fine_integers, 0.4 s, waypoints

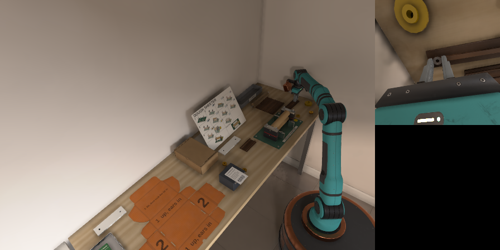R 378 -759 26, 0 0 -100, 33 94 0, 21. Base. Camera 349 1047 1269, 39 -66 -64, -90 -41 -13
37759,-75877,2591,5329,30927,-6,2095,0,0,0

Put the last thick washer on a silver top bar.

37858,-75428,9278,5326,30924,1,1689,0,-1,0
